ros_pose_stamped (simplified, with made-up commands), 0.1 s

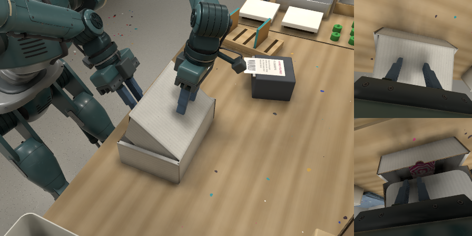R 409 -34 123, 54 4 -84, -8 100 0, 20. L 509 20 132, -15 -14 -98, 9 -99 13, 50. Base. Camera 777 -486 660, -35 61 -71, 87 50 0
right_pose: {position: {x: 0.4095, y: -0.0340, z: 0.1228}, orientation: {x: -0.038, y: 0.959, z: 0.011, w: 0.281}}
right_gripper: {position: 0.0195}
left_pose: {position: {x: 0.5089, y: 0.0204, z: 0.1319}, orientation: {x: 0.994, y: 0.039, z: -0.077, w: 0.069}}
left_gripper: {position: 0.0502}
base: {forward: 0.0000, left: 0.0000, turn_left: 0.000}

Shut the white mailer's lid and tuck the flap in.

right_pose: {position: {x: 0.4106, y: -0.0342, z: 0.1225}, orientation: {x: -0.037, y: 0.959, z: 0.011, w: 0.282}}
left_pose: {position: {x: 0.5080, y: 0.0199, z: 0.1279}, orientation: {x: 0.994, y: 0.043, z: -0.077, w: 0.069}}
left_gripper: {position: 0.0503}
base: {forward: 0.0000, left: -0.0001, turn_left: 0.000}
